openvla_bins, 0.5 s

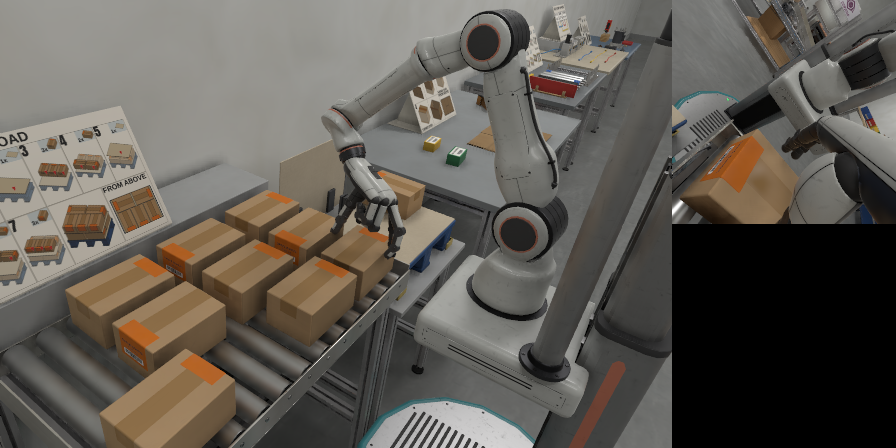R 66 36 1218, -28 93 23, 84 35 -42, 134, tips 22 -11 176, 34 144 178, 9 144 178, -14 57 94, -30 55 84. Base. Camera 816, 9 -86 -51

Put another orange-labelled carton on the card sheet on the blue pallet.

127 140 136 128 128 128 252 128 128 128 128 128 128 128 128 128 128 128 128 128 128 128 128 128 128
